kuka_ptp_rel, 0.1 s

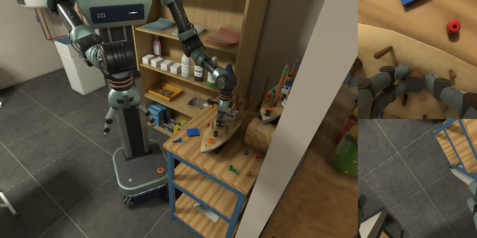R joints 46 -18 63 -13 -110 -82, 614 -88 353, 0 0 -100, 0 100 0, 126, tips 0 -75 146, 12 74 147, -12 74 147. L joints 6 21 73 23 -79 -46, 448 391 94, 3 -3 -100, -77 64 -4, 16, tips 0 17 145, 12 -17 146, -12 -16 146. Torso joints 931. Base. Camera 1148 -138 785, -73 30 -62, 38 92 0

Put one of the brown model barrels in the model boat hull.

R: PTP_REL {A1 -0.10, A2 -0.01, A3 0.20, A4 -0.04, A5 -0.08, A6 -0.04}
L: PTP_REL {A1 -0.21, A2 0.06, A3 0.43, A4 0.05, A5 -0.17, A6 0.14}
L: GRIP(21.8)
L: SET_thumb({thumb_x 0.0, thumb_y 1.8, thumb_z 0.1})
L: SET_index({index_x 0.0, index_y -1.7, index_z 0.1})
L: SET_middle({middle_x 0.0, middle_y -1.6, middle_z 0.1})
